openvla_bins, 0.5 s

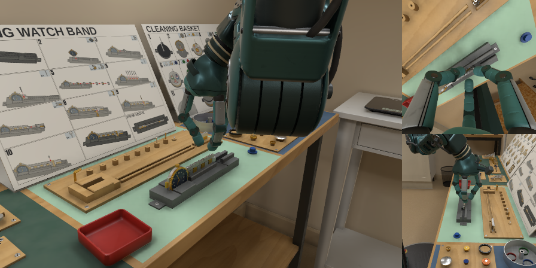R 16 11 622, -3 94 35, 98 10 -19, 20, tips 0 -18 153, 16 9 153, -15 9 153. Base. Camera 295, 3 -94 -35

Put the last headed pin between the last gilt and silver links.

63 104 182 126 182 148 22 128 129 128 126 127 127 130 127 128 128 128 128
